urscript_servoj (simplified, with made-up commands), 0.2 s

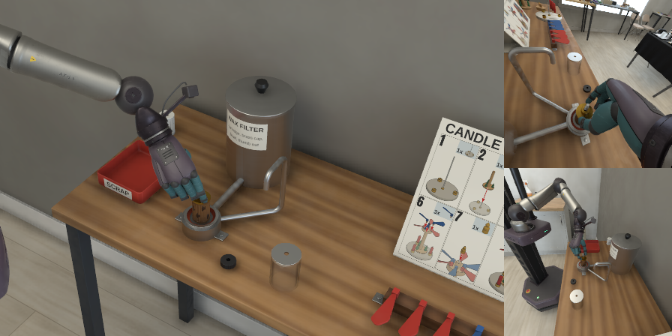R joints -67 68 -76 106 34 40 93, 550 -6 105, 40 -4 -92, -11 -99 0, 19, tips 15 23 124, 15 70 125, 6 44 74, -10 40 66, -22 39 60. Torso joints 671. Base. Camera 97 -1059 1133, 37 67 -64, 89 -45 3
servoj([-1.1654, 1.1794, -1.3306, 1.8477, 0.5981, 0.7064, 1.6227])
rq_move(205)
set_thumb([0.015, 0.023, 0.124])
set_index([0.015, 0.070, 0.125])
set_middle([0.006, 0.044, 0.074])
set_ring([-0.010, 0.040, 0.066])
set_little([-0.022, 0.039, 0.060])
set_torso([0.671])
set_base([0.000, 0.000, 0.0000])

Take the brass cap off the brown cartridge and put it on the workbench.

servoj([-1.1641, 1.1799, -1.3297, 1.8470, 0.5987, 0.7053, 1.6224])
rq_move(215)
set_thumb([0.015, 0.027, 0.124])
set_index([0.015, 0.066, 0.125])
set_little([-0.021, 0.039, 0.060])
